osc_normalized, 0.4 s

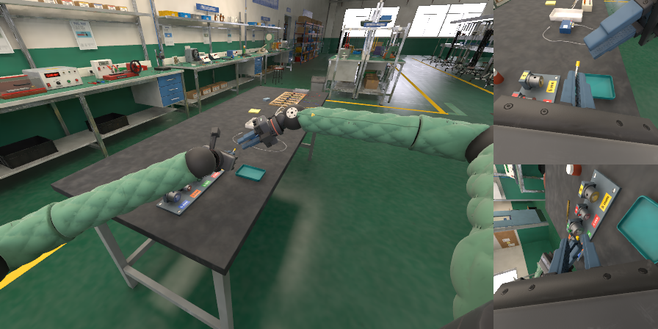R 789 -296 150, 37 78 -51, 4 -56 -83, 22. L 775 -240 122, 67 -64 -36, -73 -65 -20, 4. Camera 145 -40 493, 78 -33 -53, -39 -92 0

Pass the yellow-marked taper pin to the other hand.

[0.021, 0.048, -0.037, 0.000, 0.000, 0.000, 0.61, 0.000, -0.001, 0.000, 0.000, 0.000, 0.000, 1.00]
